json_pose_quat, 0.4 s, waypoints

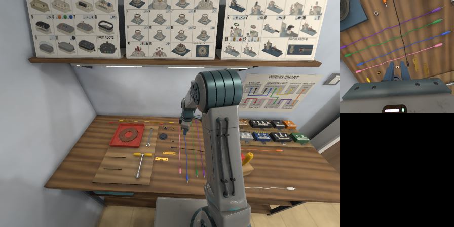R 532 74 146, 0 -1 -100, -97 26 -1, 17. Base. Head 2 41. Camera 8 154 761, 75 3 -66, 4 -100 0
{"arm": {"position": [0.532, 0.074, 0.146], "rotation": [0.000, 0.609, -0.793, 0.003], "gripper": 0.017}, "base": [0.000, 0.000, 0.000], "head": [0.040, 0.719]}

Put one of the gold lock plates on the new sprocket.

{"arm": {"position": [0.472, 0.173, 0.049], "rotation": [0.003, 0.700, -0.715, 0.001]}, "base": [0.000, 0.000, -0.001]}
